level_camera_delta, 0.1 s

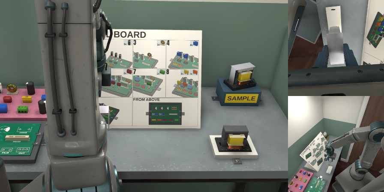R -111 513 724, 0 100 1, -5 -1 100, 32. Camera 672, 2 54 84, 100 -3 0

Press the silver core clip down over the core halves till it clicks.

R556489507500500500470
